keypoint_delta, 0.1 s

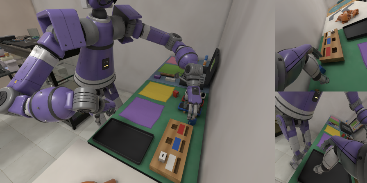R -164 434 442, -15 99 9, 47 -1 88, 64, tips 15 8 124, 24 86 126, 6 87 125, -10 41 66. L 256 473 514, -7 100 -5, 3 5 100, 76, tips 15 -1 124, 23 -92 126, 7 -92 125, -10 -40 66. Base. Camera 1351, -1 55 83, 100 2 0

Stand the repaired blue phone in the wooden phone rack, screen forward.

R500500500498500496502500504t500500500i500500500m500500500r500500500 L530505538528498503483502510t500500500i500500500m500500500r500500500
